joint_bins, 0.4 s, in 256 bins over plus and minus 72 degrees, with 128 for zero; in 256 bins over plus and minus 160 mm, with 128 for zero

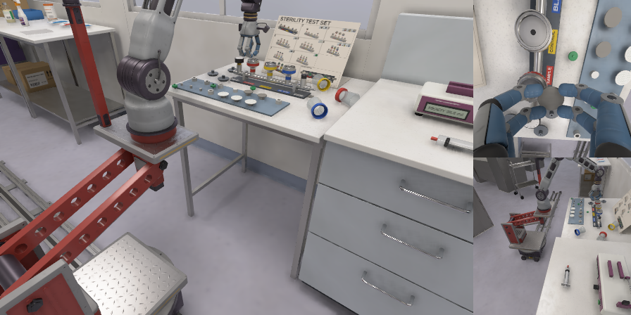R joints 3 25 96 0 60 170, 856 -25 993, -2 0 -100, -99 -13 2, 20, tips 19 -20 130, 18 17 130, -18 15 130, -18 -17 130. Torso joints 354. Base. Camera -240 -769 1316, 67 50 -55, 60 -80 0

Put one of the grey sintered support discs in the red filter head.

127 135 120 128 129 129 12 128 128 128 128 128 128 128 128 128 128 128 128 128 128 128 128
